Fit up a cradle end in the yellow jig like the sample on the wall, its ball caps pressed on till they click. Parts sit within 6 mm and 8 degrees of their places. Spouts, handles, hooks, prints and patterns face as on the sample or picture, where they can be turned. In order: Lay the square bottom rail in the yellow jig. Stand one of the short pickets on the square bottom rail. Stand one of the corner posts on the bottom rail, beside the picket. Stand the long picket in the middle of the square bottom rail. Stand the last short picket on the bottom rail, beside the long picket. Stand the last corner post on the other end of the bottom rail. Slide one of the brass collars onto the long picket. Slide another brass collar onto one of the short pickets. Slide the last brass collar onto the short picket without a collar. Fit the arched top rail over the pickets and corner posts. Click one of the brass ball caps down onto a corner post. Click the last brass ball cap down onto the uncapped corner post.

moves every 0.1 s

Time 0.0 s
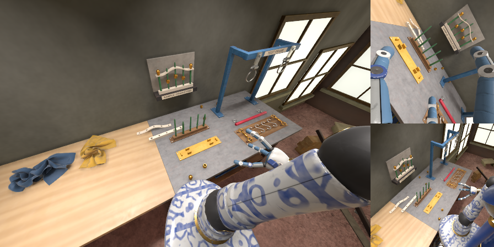C546 R567616327432525569559462572142t500418647i571541647m429541647e560537269

hold
R499500500
R497502501498499500500
R494505504495497500500
R490509506491495499500
R487513508488493498500
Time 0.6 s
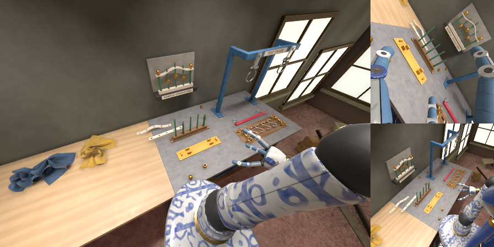C546 R564618328429529564555467576142t500418647i571541647m429541647e560537271

R483515509485492497500e491497514
R480518510483492495500e487496517
R478520511481491492500e484496517
R478521510480491490500e483496515
R478521511479491488500e480496515
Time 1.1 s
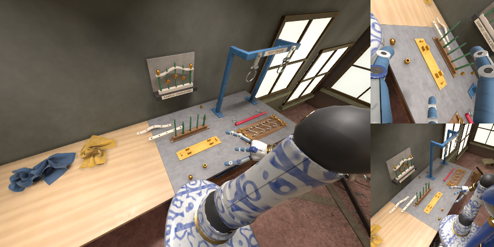C546 R554629333425553540540489591142t500418647i571541647m429541647e554536278

R479521512480492485500e478496513
R479519514482492482500e476495511
R480516516485493479500e474495507
R480513519489495477500e473495504
R479509522494496477500e474496500
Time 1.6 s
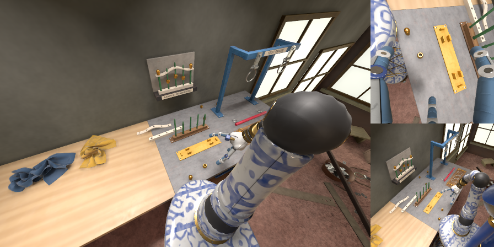C546 R544639340445583510528507596142t500418647i571541647m429541647e542534284

R477505526498497478500e476496497
R473500529503497479500e477497494
R469495530506497481500
R465491528509497484500
R462488525510497487500
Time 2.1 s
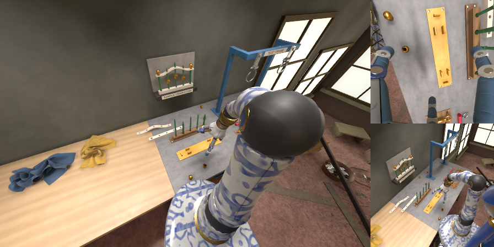C546 R530639354477597512523493597142t500418647i571541647m429541647e531532281

R459487519510497490500
R457487515510497493500
R458488510509496495500
R461488507508496497500
R464488504508496498500e499500491
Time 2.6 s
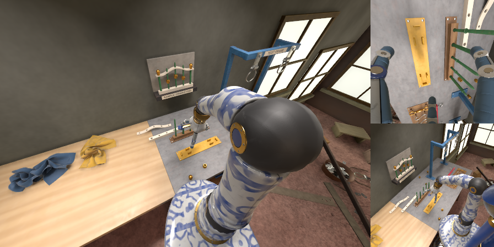C546 R509633362489596527515475596142t500418647i571541647m429541647e527531276

R468489502507497499500
R471490500506497500500
R477492500505497501500
R486496500503498501500
R493498500
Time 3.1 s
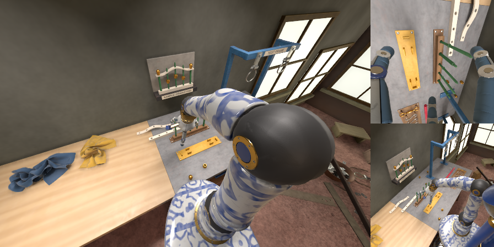C546 R497629363488593535510466593142t500418647i571541647m429541647e526531273

hold
hold
hold
R497494504499499499500t500505500i496498500m504498500
R493489511498497498500t500511500i491495500m509495500
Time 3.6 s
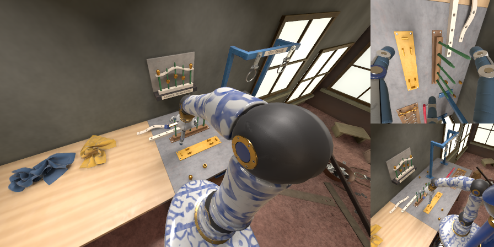C546 R495627364488593535509466594142t500421647i569540647m431540647e526531273

R485492525496494496500t500512500i490494500m510494500
R479499537494491494500t500510500i491495500m509495500
R476509544493488493500t500507500i491495500m509495500
R475517544492487493500t500505500i491495500m509495500e475519560
R475523541492487494500t500505500i491495500m509495500
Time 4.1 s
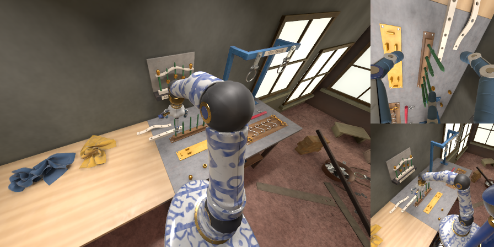C546 R484630383493598520488479597110t500435647i554531647m446531647e518537297

R473528537492487494500t500506500i491495500m509495500
R473532532492487495500t500507500i491494500m509494500
R472537528492487496500t500508500i491494500m509494500
R472540522493488497500t500508500i490494500m510494500
R474543517494489497500t500508500i490495500m510494500
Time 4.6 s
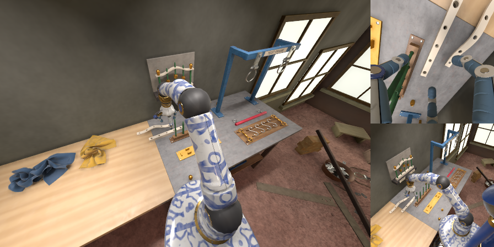C546 R470649397499600504465496594082t500446647i541523647m459523647e506556324

R478544511495491497500t500508500i490495500m510494500
R483544507496493498500t500508500i495498500m505498500
R489536503497495499500t500510500i496497500m504498500
R495526501498497500500t500504499i498499499m502499499
R498513500t500508498i487492496m513492496
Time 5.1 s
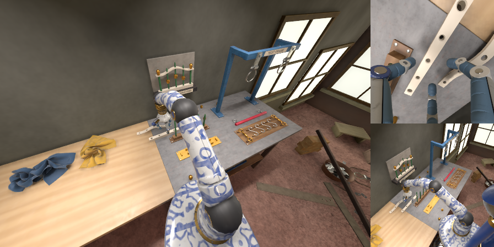C546 R464667399502600497456503590063t500457647i533519647m467519647e498572335

R500504500t500502500i499499500m501499500
Rt500504500
Rt500505500i498499500m502499500
R500500500t500503500i503502500m497502500
R500504498i502501500
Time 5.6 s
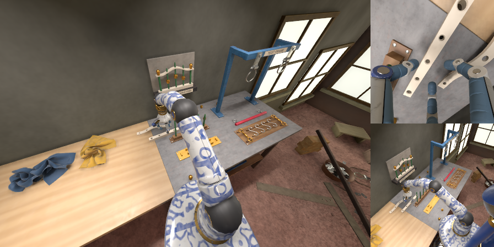C546 R464668400501600498456503590053t500464646i529517646m471517646e498573335

R501510496t500501501i500500501m500500501
R502517496t500502500i497498500m503498500
R501521496t500510498i485492496m515492496
R501519497t500501500i499499500m501500500
R500514499t500509498i490494497m510494497
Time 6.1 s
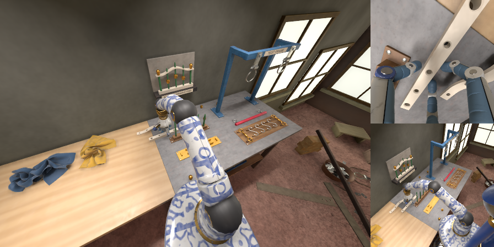C546 R464677398501600497456503590041t500469646i523513645m477514645e498575336

R501508500t500497501i506504502m494503502
hold
Rt500496501i507504502m493504502
hold
Rt500502500i499499500m502499500
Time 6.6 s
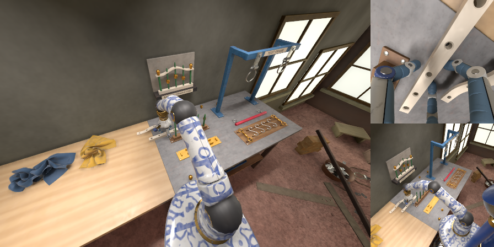C546 R464678398501600498456503590048t500467646i527516646m472516647e498575336

Rt500508500i493496500m508495500
Rt500511500i490494500m510494500
Rt500511500i490494500m510494500
Rt500502499i497498499m504498499
Rt500507497i492495496m509494495
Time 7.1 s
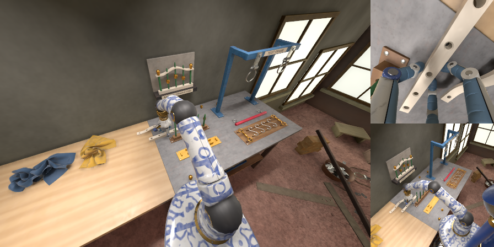C546 R464678398501600498456503590031t500475647i520512647m480512647e498575336

Rt500513493i486491491m516490490
Rt500516493i483489490m517489490
R500497500t500517493i486489492m514489492
R500489500t500517493i490489495m509489495
R500478500t500518492i493489495m507488495
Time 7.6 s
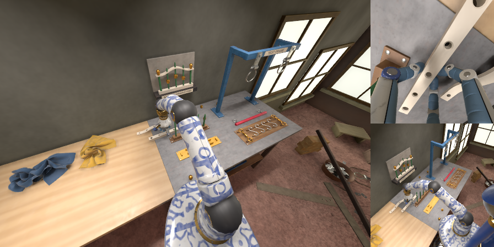C546 R464676398501600498456503590021t500476646i511510643m488510643e498575336

R501463499t500517492i494488495m506488495
R502450498
R505443497t500516493i490490492m511490492
R507442496
R510444495
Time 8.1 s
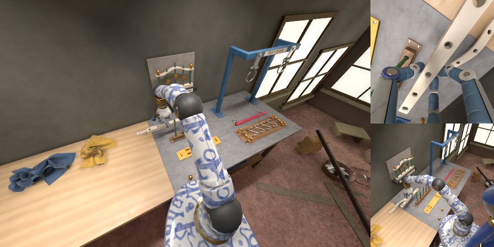C546 R467650396501600498456502590020t500476646i510510643m489510643e502564329

R514445493
R520447490i492490495m509489494
R526451488
R534462485
R542473481499501500500
